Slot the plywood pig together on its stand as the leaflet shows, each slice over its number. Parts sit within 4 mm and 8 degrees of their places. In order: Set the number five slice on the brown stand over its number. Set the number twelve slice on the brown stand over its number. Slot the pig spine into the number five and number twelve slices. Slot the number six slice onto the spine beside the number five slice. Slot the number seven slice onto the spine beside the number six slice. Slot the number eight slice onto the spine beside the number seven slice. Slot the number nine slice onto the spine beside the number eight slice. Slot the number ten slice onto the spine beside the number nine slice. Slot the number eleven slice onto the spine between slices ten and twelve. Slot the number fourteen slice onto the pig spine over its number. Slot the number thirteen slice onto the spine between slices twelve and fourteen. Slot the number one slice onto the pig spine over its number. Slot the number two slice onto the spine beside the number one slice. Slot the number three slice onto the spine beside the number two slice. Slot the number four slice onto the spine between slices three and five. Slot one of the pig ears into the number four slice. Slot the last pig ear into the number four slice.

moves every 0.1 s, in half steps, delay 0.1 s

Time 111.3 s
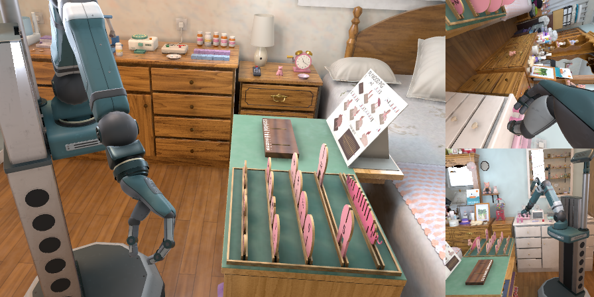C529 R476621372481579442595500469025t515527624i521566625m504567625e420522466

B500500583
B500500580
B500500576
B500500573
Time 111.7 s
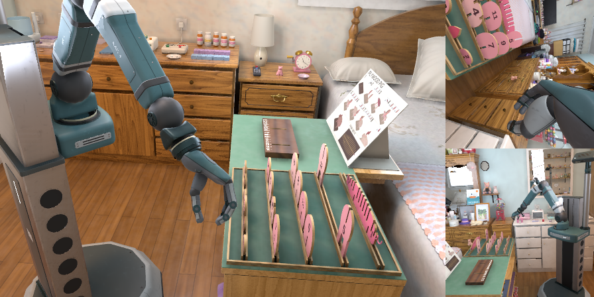C529 R503621399495579439600500493025t515527624i521566625m504567625e427522477

B500500568
B500500562
R500500500 B500500557
B500500550
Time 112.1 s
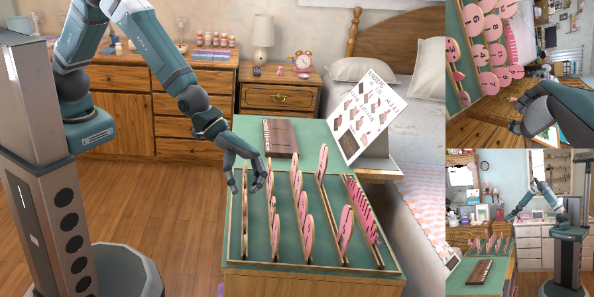C529 R521621425508579439599500513025t515527624i521566625m504567625e430522486

B500500543
R500500500 B500500536
B500500529
R499500498 B500500521
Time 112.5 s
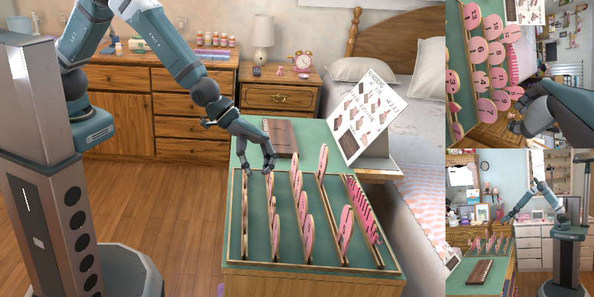C529 R529621444516579441597500526025t515527624i521566625m504567625e432522493

B500500513
R499500498
B506500497
B516500489
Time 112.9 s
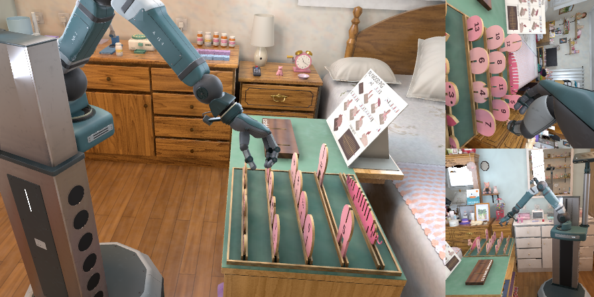C529 R532621450518579441595500530025t515527624i521566625m504567625e432522495

B529499481
B540499474
R500500500 B550499469
B558498464
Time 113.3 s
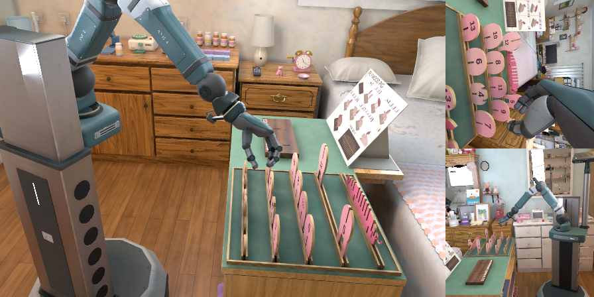C529 R534621452515579440597500525025t515527624i521566625m504567625e436522502

B564498458
R502500499 B567497457
R502500499500500500500 B568497457
B568497457
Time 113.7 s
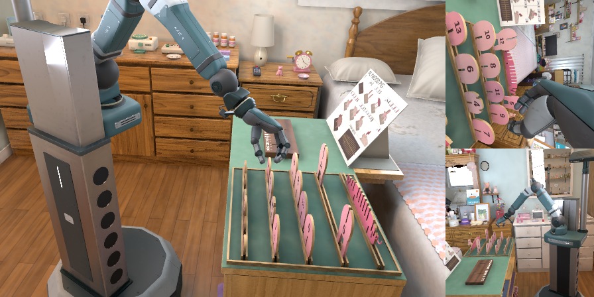C529 R539621458508579439599500514025t515527624i521566625m504567625e448522518

B565498461
B559498464
B551498468
B542499473
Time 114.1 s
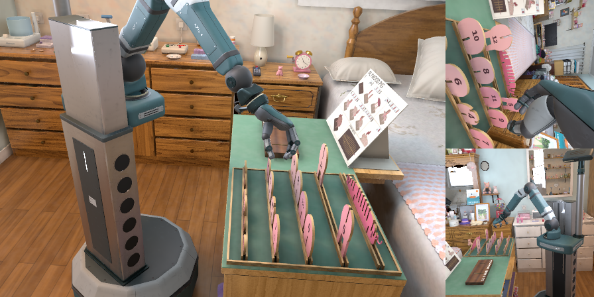C529 R546621464501579438600500502025t515527624i521566625m504567625e463522534

B531499481
B519499488
R498500499 B508499495
hold
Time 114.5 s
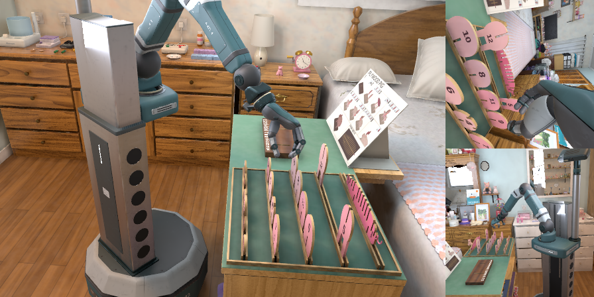C529 R550621466497579438600500496025t515527624i521566625m504567625e471522541

hold
hold
R518500483 B500500500
R537500465
